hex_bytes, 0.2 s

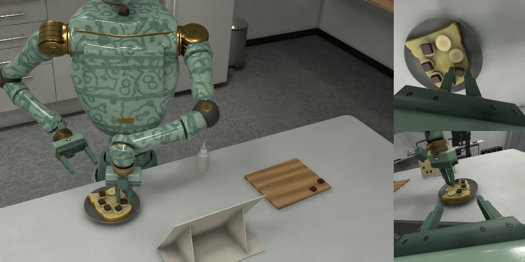R -333 1092 1406, 61 31 -73, -76 -1 -65, 80. L -178 1129 1284, -1 100 0, 100 1 4, 26. Base. Camera 1176, 3 55 83, 100 -6 0

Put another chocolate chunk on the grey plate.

80080080080080080046B81285C7327FE806856C46800800800
